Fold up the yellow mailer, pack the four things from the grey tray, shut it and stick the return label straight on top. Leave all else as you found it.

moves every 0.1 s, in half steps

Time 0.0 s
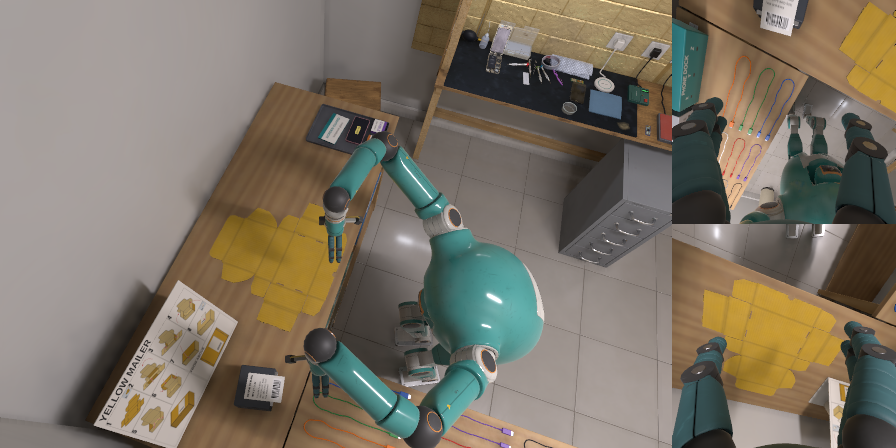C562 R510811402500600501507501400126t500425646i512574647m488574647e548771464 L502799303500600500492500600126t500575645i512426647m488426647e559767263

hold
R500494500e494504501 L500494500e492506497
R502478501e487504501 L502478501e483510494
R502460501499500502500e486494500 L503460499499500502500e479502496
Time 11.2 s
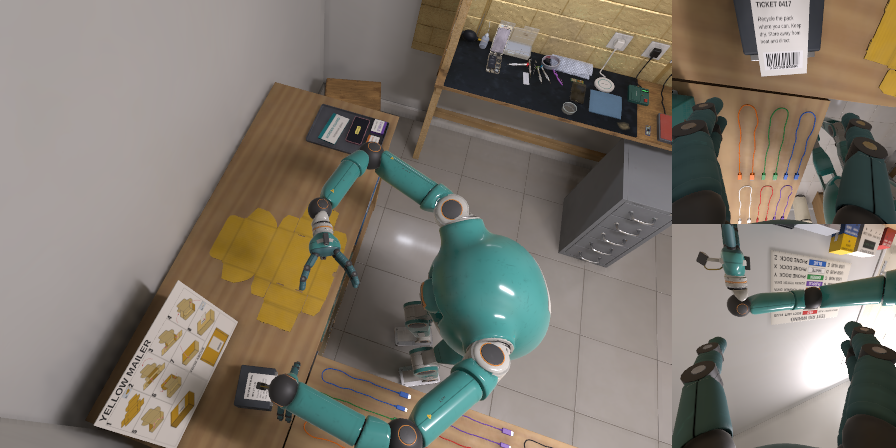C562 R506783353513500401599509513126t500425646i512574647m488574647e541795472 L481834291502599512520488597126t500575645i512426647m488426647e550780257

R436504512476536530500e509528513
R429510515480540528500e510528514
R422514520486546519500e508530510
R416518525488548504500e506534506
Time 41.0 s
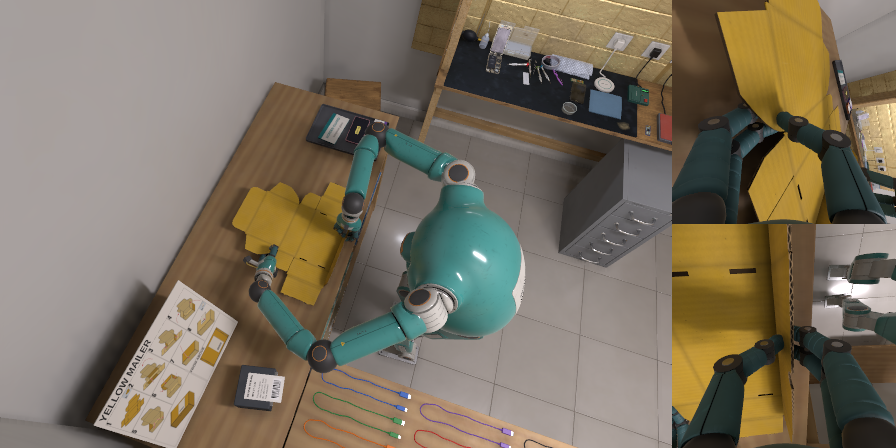C562 R524865432496600501594504467000t500493644i512506647m488507646e549805503 L456863417505547588555425537000t500500641i512482645m488489645e504823313

L526486485520516529500e522522469
L526484488521518530500
L527484491519520531500
L528486494516520531500
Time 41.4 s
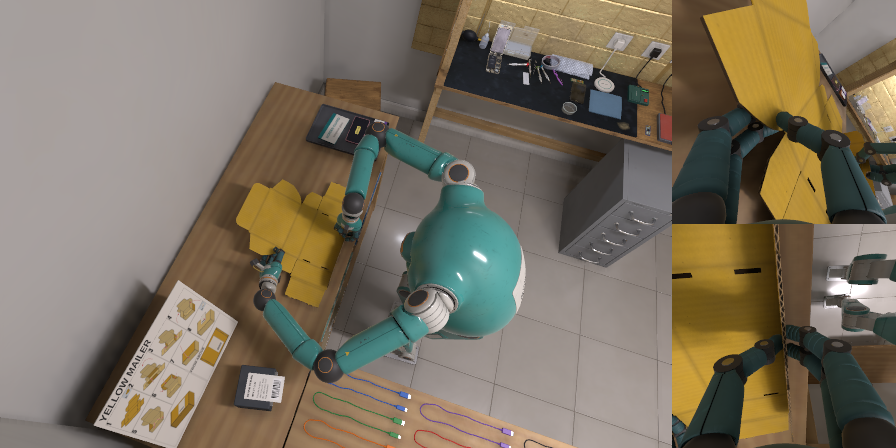C562 R525865432497600501594503467000t500493644i512506646m488507646e549805503 L460858414506535593574436519000t500499641i512481645m488489645e508828307

L526484495516522531500
L528486496516524531500
L529490495514526530500
L532492494511526531500
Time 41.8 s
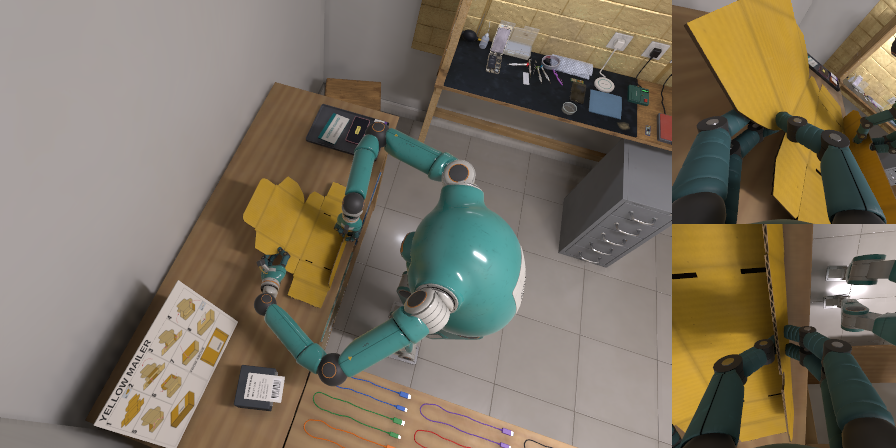C562 R525865432497600501594503467000t500492645i512506646m488506646e549805503 L464855412512527595587451503000t500499641i512480645m488489645e511833305

L531492496511528531500
L533492497511530531500t500482488i500523491m500521489
L534494495510530530500
Rm500478489 L534494495508530529500e496500507
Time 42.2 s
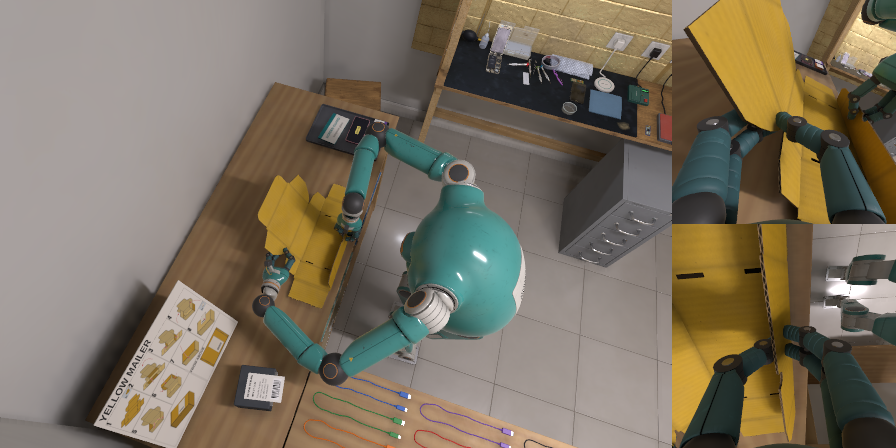C562 R525865432497600501594503467000t500492645i512505646m488506646e549805503 L469852410523523594595473483000t500498641i512481644m488488645e512836306

L534496495507528530500
L532496494505524534500i500520492m500523488
L533498492506516536500
L534500491508510536500
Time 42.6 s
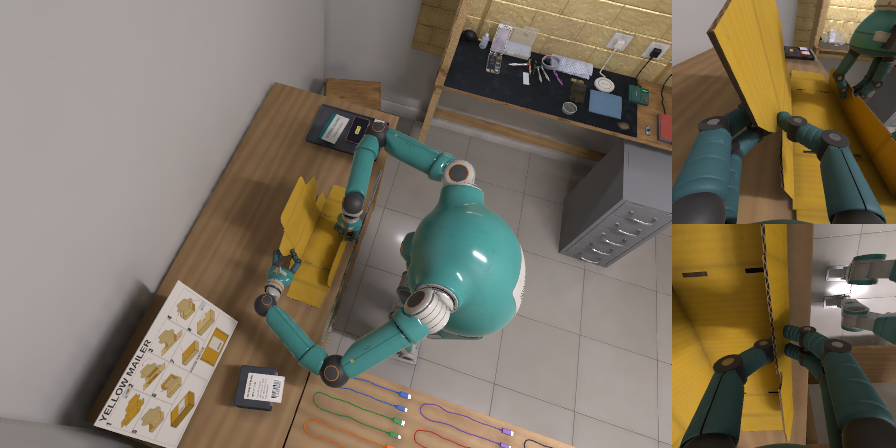C562 R525865432497600501594503467000t500492645i512505646m488506646e549805503 L476851408531525592595501468000t500499641i512483644m488488646e513836305

L537502490510506537500t500482488i500518494
L534504491510504537500
L526504493508502529500
L518504497506502518500
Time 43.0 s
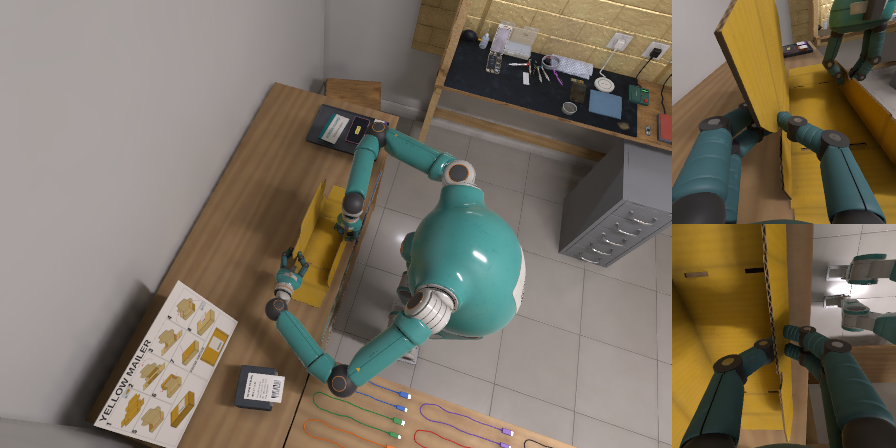C562 R525865432497600501594503467000t500492645i512505646m488506646e549805503 L482851406526524593591525468000t500499641i512483644m488488646e519838298

L510504499502502508500
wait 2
Rt500523486i500482490m500484492 Li500517494m500524487
Rt500508496i500493497m500494498
Rt500499500i500501500m500501500
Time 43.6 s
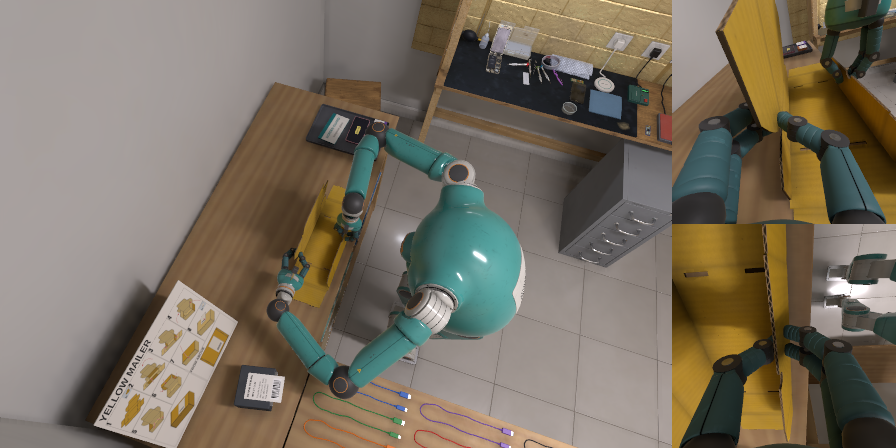C562 R525865432497600501594503467000t500491645i512506646m488506646e549805503 L483851406526524594591527468000t500499641i512483644m488488646e520839298

Rt500498500i500502500m500502500
Rt500497500i500503500m500503500
Rt500497500i500503500m500504500
Rt500489500i500513500m500513500
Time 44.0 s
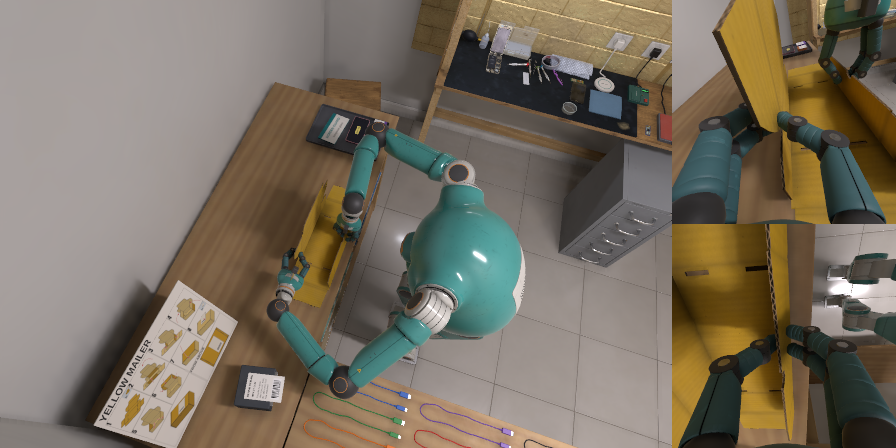C562 R524865432496600501594504467005t500488646i512510646m488510646e549805502 L483851406526524594591527468000t500499641i512483644m488488646e520839298

Rt500483500i500522500m500522500 Lm500525486
Ri500523499m500522499
Ri500512500m500514500
Ri500502500m500502500
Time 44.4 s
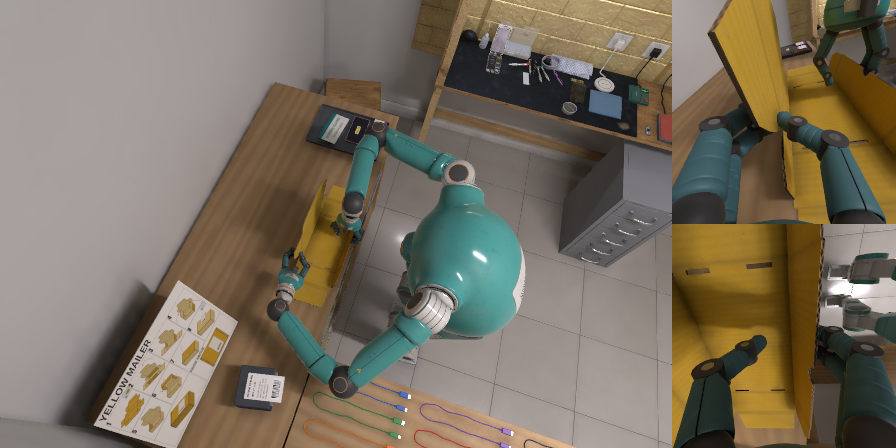C562 R524865432496600501594504467044t500471646i512532646m488533646e549805502 L483851406526524593591527468000t500499641i512483644m488488645e520839298

Ri500497501m500497501 L502502501499500502500
Rm500496501
Ri500497500m500496500
Ri500497500
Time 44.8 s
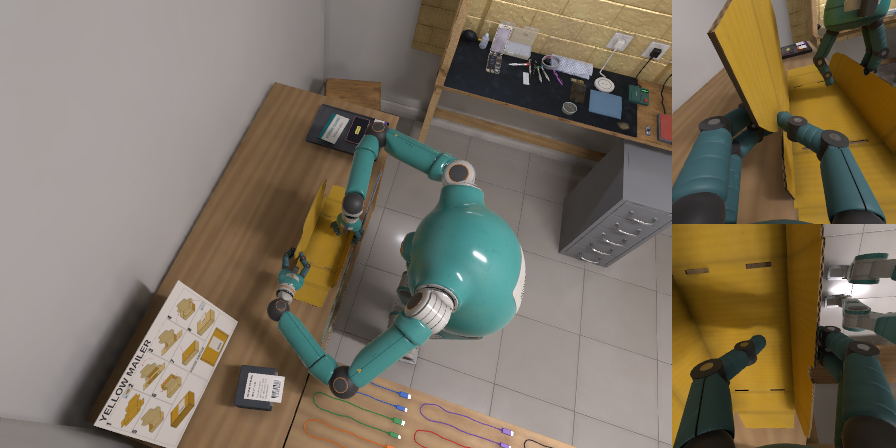C562 R524865432496600501594504467041t500471646i512529647m488530647e549805502 L483851406526524594591528468000t500499641i512483644m488488645e520839298

Rm500497500
R502496501m500497500
R505478503i500498500
R513458510499500497500
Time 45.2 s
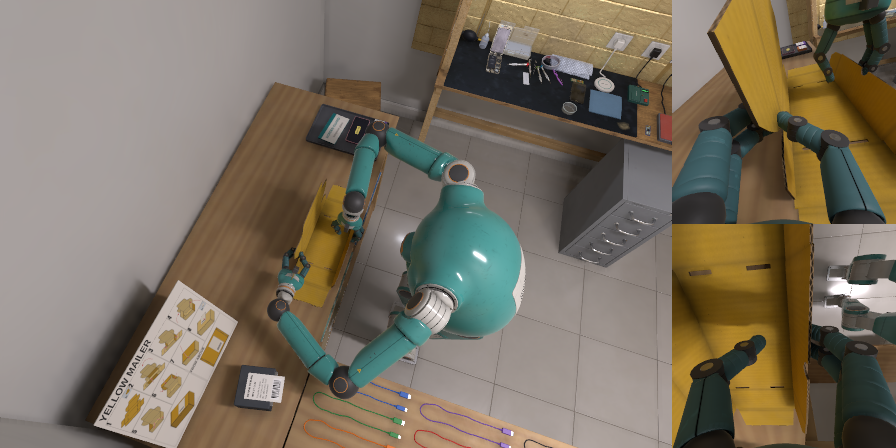C562 R525862432497600501594504467040t500471646i512528647m488528647e549804503 L483851406526524594591528468000t500499641i512483644m488488645e520839298

R528452539499500494500i500499500 L506504499499502509500
R542460569499500494500i500500499 L512506496501504517500
R551476588i500501500 L521510492505506526500t500482489i500517495m500525485e514500485
R550488597499500497500i500501500m500501500 L527512491505508534500e519504481
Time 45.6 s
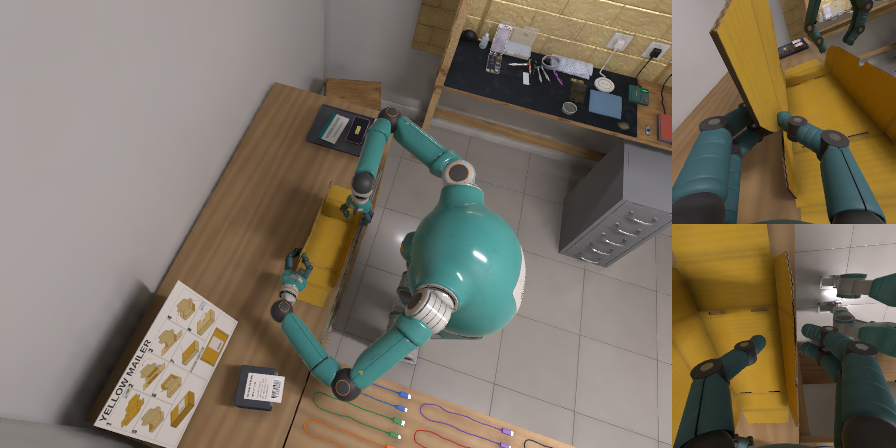C562 R534855447499600500594501467039t500471646i512527647m488527647e560799514 L486852405525524594585541467000t500499642i512483644m488488645e522840296

R542496602 L530516490504510538500e521508482
R533498606 L531520489504512543500e521508482
R525498607 L532524490501516548500
R514496606 L535530489496518552500
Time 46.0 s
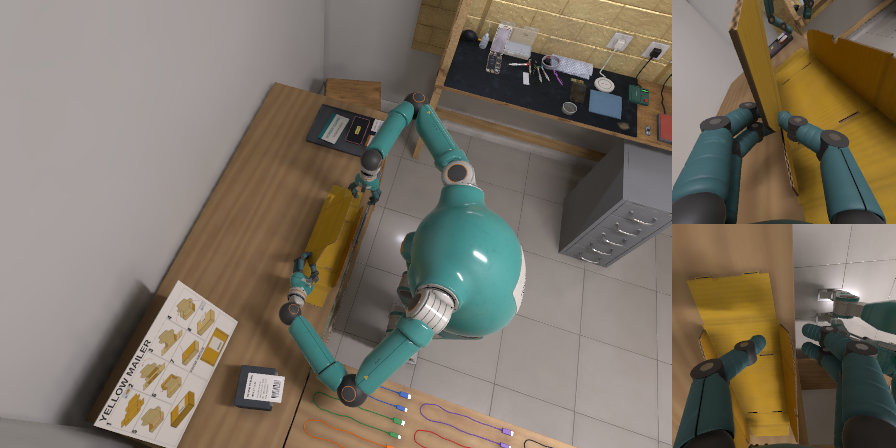C562 R541854470500600500594500467040t500471646i512528647m488528647e583794529 L493855403526529592563567461000t500500642i512484645m488488645e526841292

R479492586 L532536490492518551500
R442486563 L526536493489516545500
R411486537e459502486 L512524496493510526500t500480487i500514495m500526485
R397486511e430504473 L504512498496504510500
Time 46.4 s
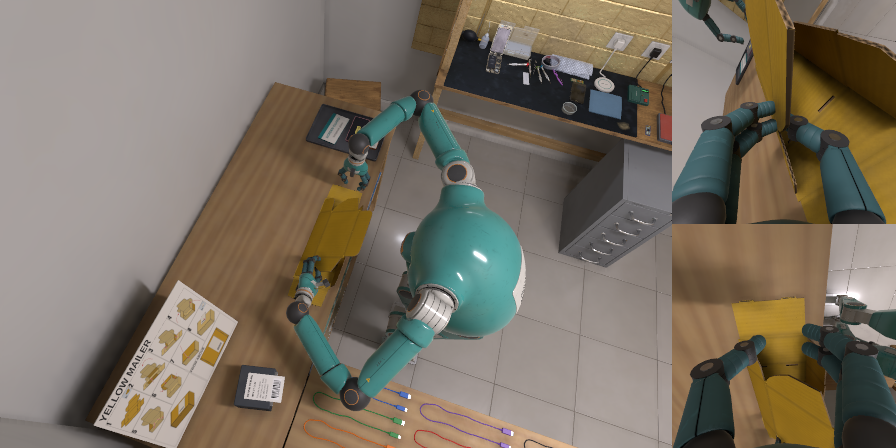C562 R528852481501600499594499467040t500471646i512528647m488528647e587793530 L498860401525539589540579454000t500501643i512485644m488487645e528841289

R397492476e409512460
R408500447
R415512428
R419514421
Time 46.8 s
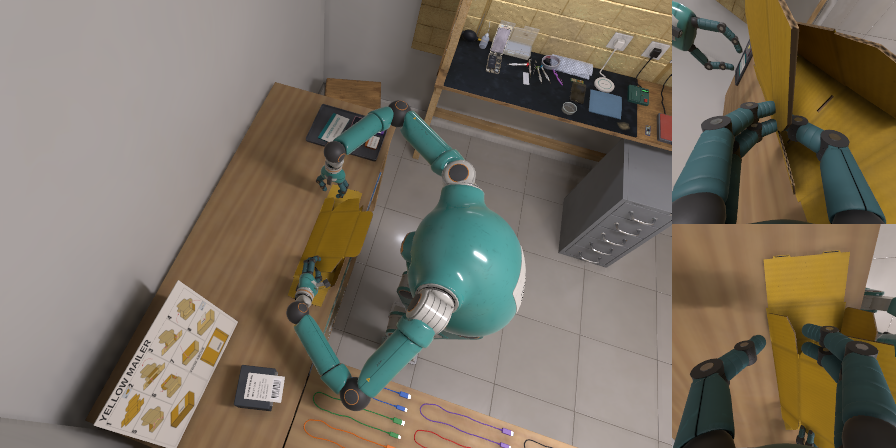C562 R509852470501600500594499467040t500471646i512528647m488528647e568796520 L498860401525539589540579454000t500501643i512485644m488487645e528841290

R425522420
R428528419
R429532421
R435530426
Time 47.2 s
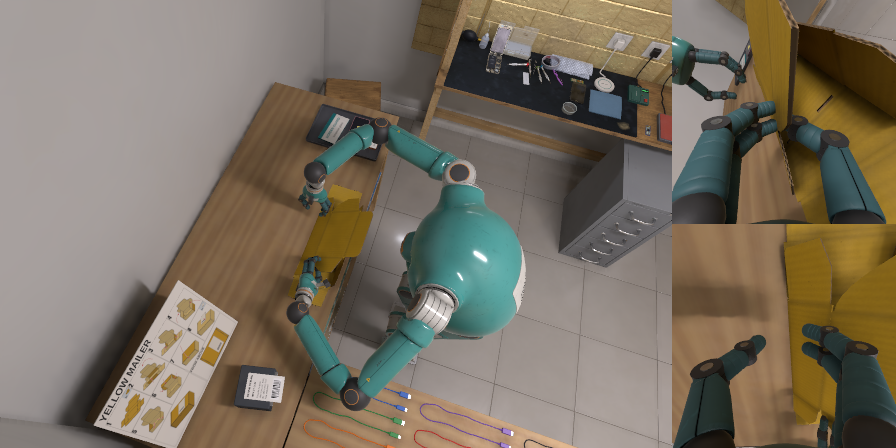C562 R493858453501600501594499467040t500471646i512528647m488528647e551801504 L498860401525539588540579454000t500501643i512485644m488487645e528841290

R459518456499500502500 L498506499
R486508484
hold
Lt500480486i500513496m500527484
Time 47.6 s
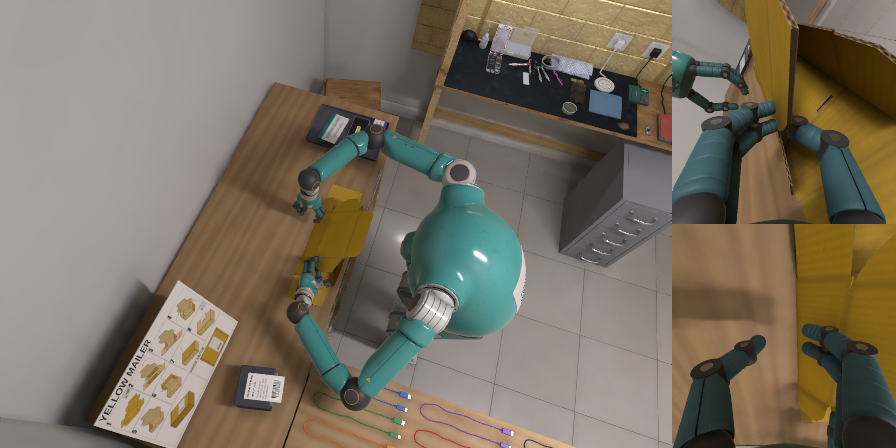C562 R490860449501600500594499467040t500471646i512528647m488528647e546803498 L498860401525539588540579454000t500501643i512485644m488487645e528841289

hold
hold
R514516500500498500500e505502510
R528532496500496500500e509510515 L498506499
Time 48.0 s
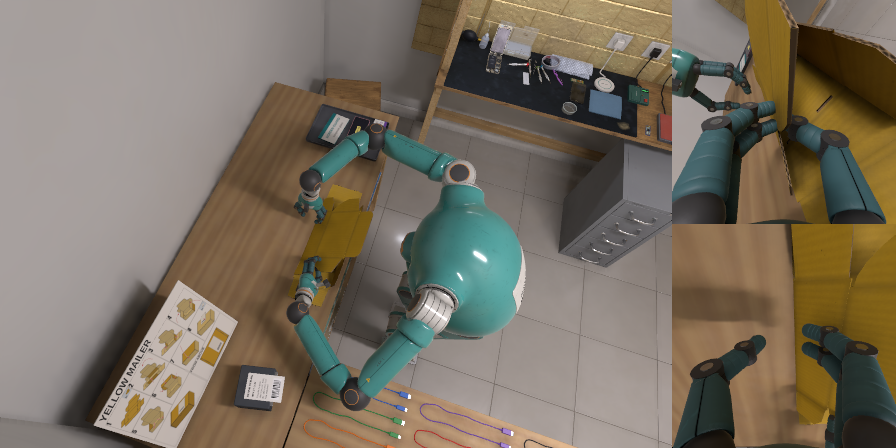C562 R492862449501600500595500468040t500471646i512528647m488528647e547803499 L498860401525539588540579454000t500501643i512485645m488487645e528841289

R528532496 L503512499496500507500
R521522497 L508518498493500515500
R518520494 L513522499492500516500
R515518495 L515526498492502514500
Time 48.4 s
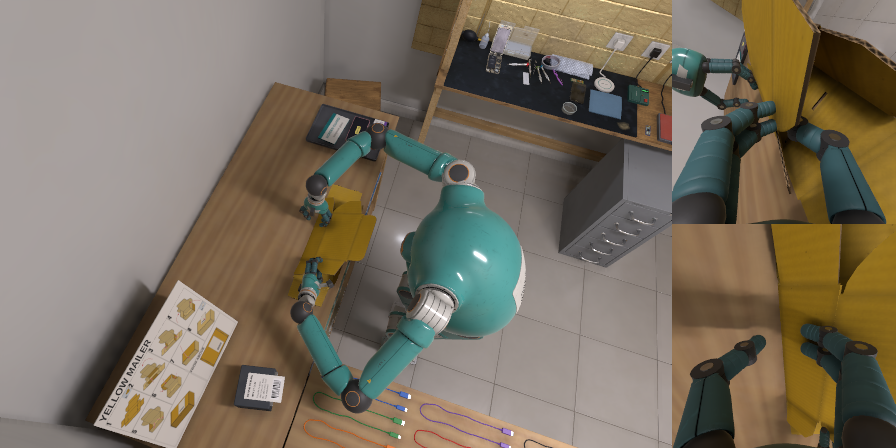C562 R496866448500600500595500469038t500471646i512526646m488526646e549805502 L499862401522543588533581452000t500501643i512485644m488486645e529840288

R512520496 L515530498
R512524496i500503501m500503501 L511534497494500501500
R509524496i500505502m500505502 L510534499t500478483i500517492m500524490
R508526498i500508502m500507502 L508534498
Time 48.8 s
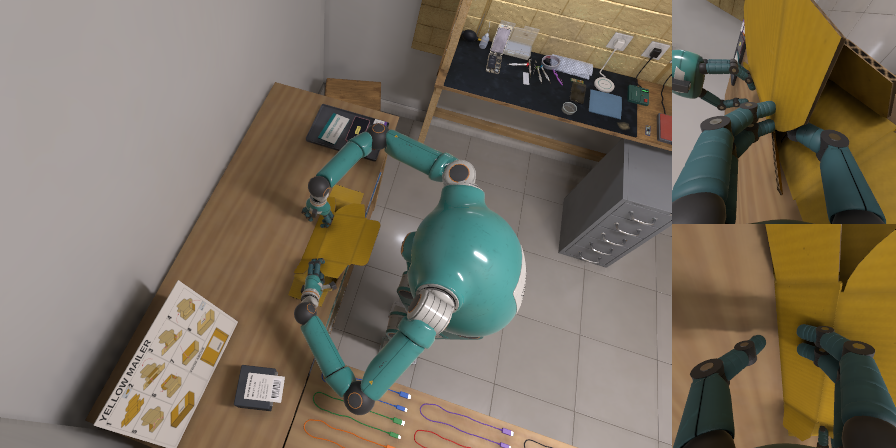C562 R498867448500600500595500469034t500471646i512522645m488522645e549806502 L501864400520543588529583452000t500500642i512484644m488483645e531840287

Ri500510503m500509503 L507532500
R503522499i500511503m500511503 L504526500
R500516500i500513504m500513503 L502516501
R496508502i500514504m500514503 L499508502
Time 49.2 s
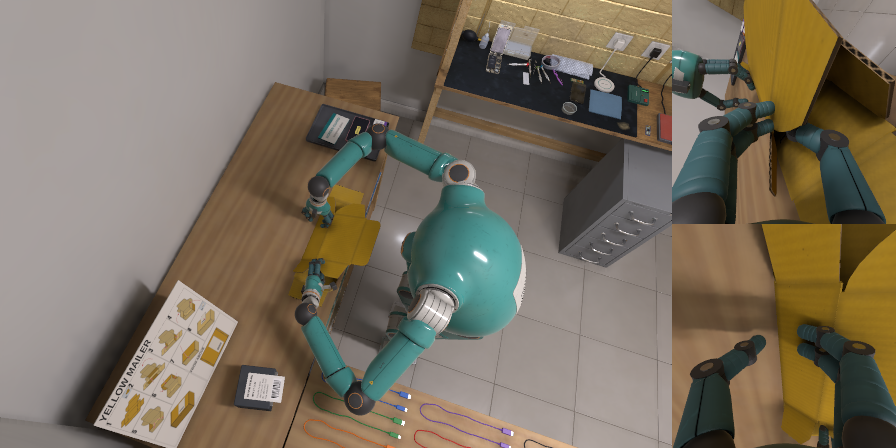C562 R498868448501600500595499469034t500471646i512522645m488522645e549807502 L501865400520543588529583453000t500500642i512483644m488483645e531841287

R492500502i500515504m500514503 L493500503494500491500
R491494504i500514503m500513503 L491492504496498488500
R485482505i500512502m500511502 L485486505502496482500
R478470512m500506501 L483484504504496479500
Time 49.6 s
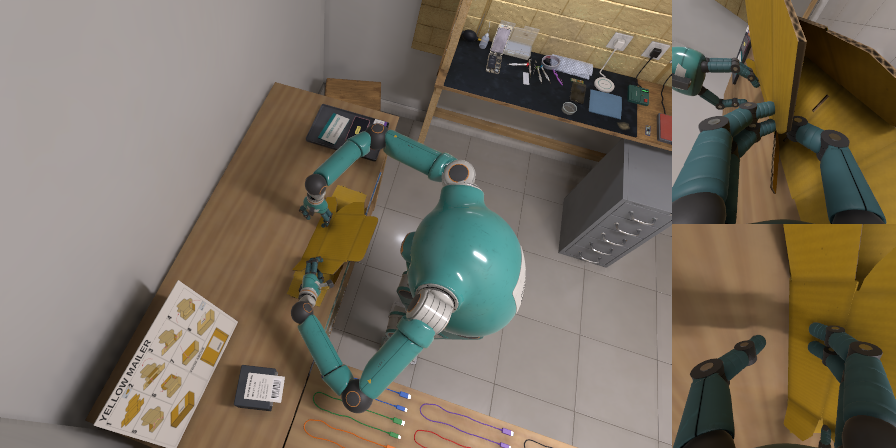C562 R495865449501600500595499469049t500471646i512537649m488537648e548806501 L499862401523541588538580453000t500500642i512484643m488486645e529841288

R493456534i500497499m500497499 L487490501502496485500
R518450558i500492498m500492498 L493496500
R547456572i500491498m500492498e552468563
R568470576m500495499 L499500502499498497500
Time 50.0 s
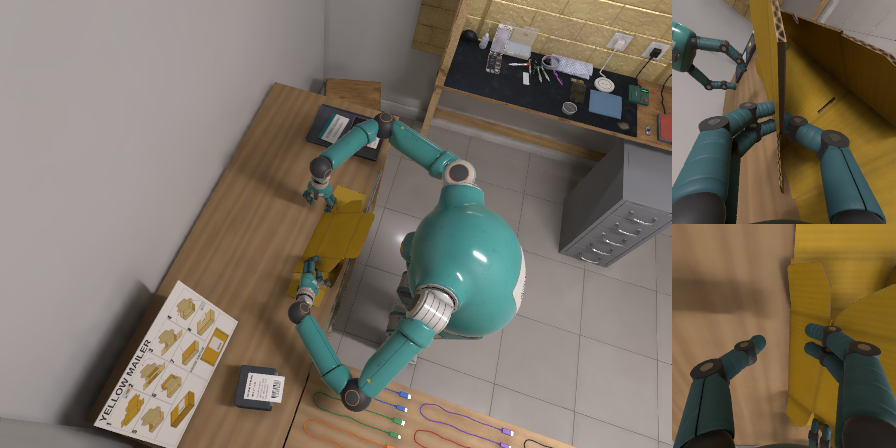C562 R501855461500600500595500469042t500471646i512530647m488530647e555800509 L498860401523539589542578455000t500500642i512484643m488486645e529841289

R577480576m500497500 L493496503500496488500
R580486576 L485488505503492476500e491498506
R582492572501500498500 L474480507504484460500
R585498567 L466476509504478448500
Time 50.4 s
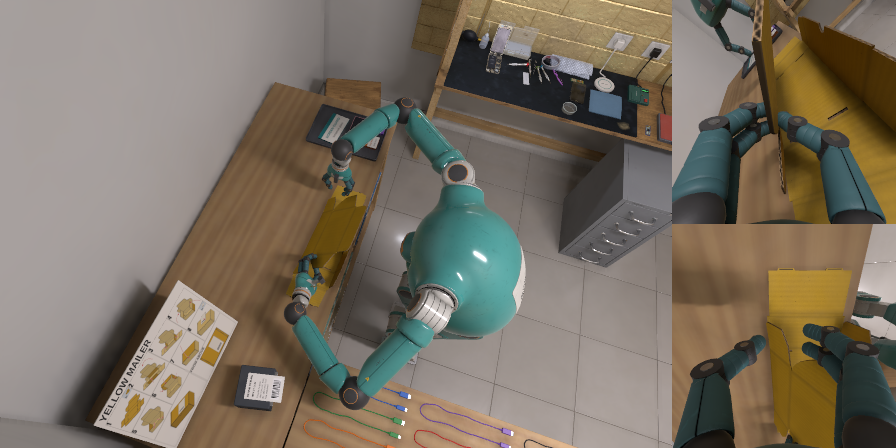C562 R518852477500600500595500468040t500471646i512529647m488528647e573796524 L494857403524531592562568461000t500499641i512484643m488486645e527841290

R594502549 L460476511503476443500
R600504525e591472536 L459480512501476442500t500480486i500517494m500522490
R594504493 L465486511494482449500
R579506460 L469492509489492458500
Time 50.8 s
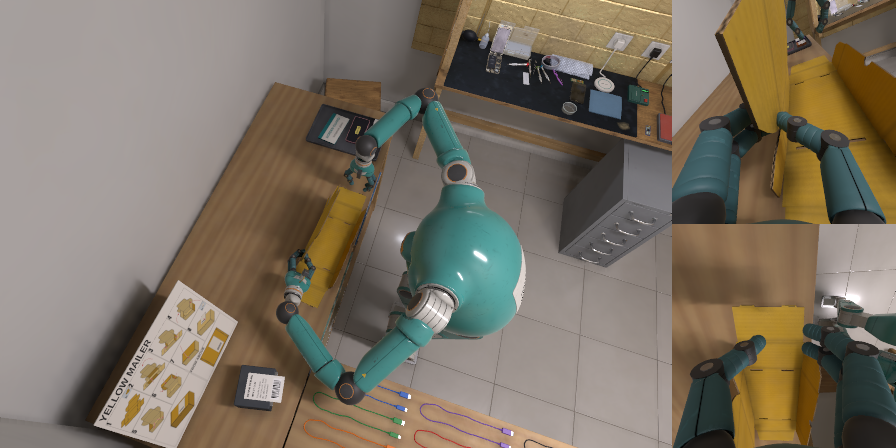C562 R539853480500600500595500468040t500471646i512529647m488528647e592791532 L487852405522525594588537470000t500499641i512484644m488486645e524840293

R541508427 L471496508488498462500
R502506402 L474496507489498465500
R484504389500500500500 L481498504493498474500
R483504388501500503500 L487500501496500488500
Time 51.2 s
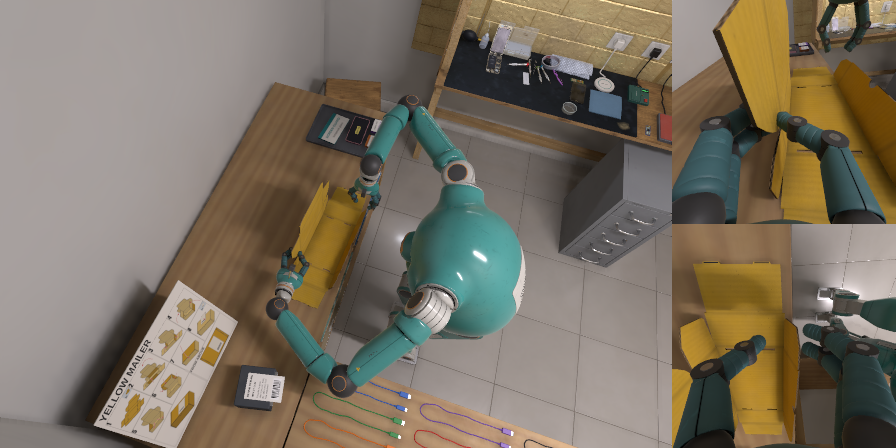C562 R540854459499600501595501468040t500471646i512529647m488528647e578795526 L482851407526525593594515469000t500499641i512484644m488487645e519838298

R486502387504500512500e392512435 L497502501498500496500
R487498388507500523500 Lt500481487i500519493e497494498
R489496389508500529500
R489496397507500526500
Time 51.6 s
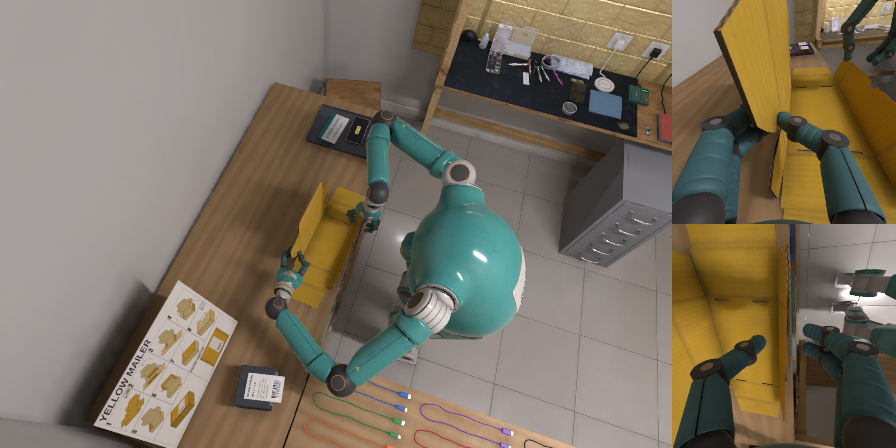C562 R537853435483598507593518469040t500471646i512529647m488528647e555797509 L482851407527526593594514469000t500499641i512484645m488487645e518837298

R493498436504500517500
R498498477
hold
L500502500
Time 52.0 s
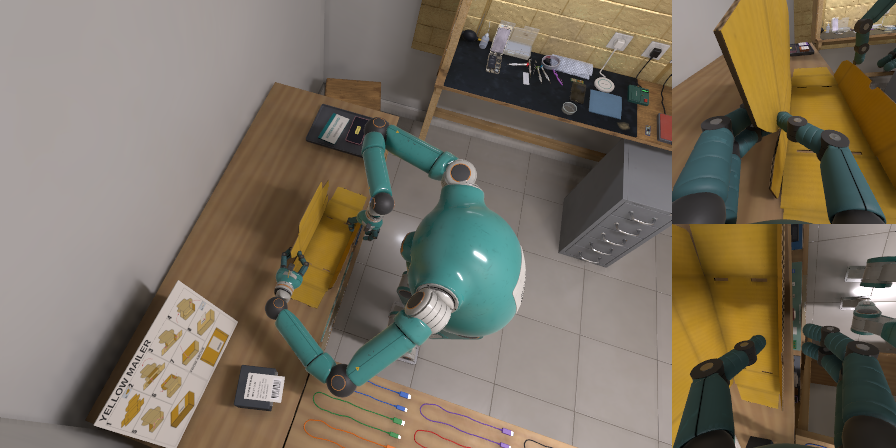C562 R536853430478597508592524469040t500471646i512529647m488528647e548797500 L482851407526526593594514469000t500499641i512484645m488487645e518837298

R497504498499500497500t500505500i500496500m500495500
R486520492496506491500i500495500
R476538485495510485500t500505500i500495500m500495500
R476550490496510488500t500505500i500495500m500495500
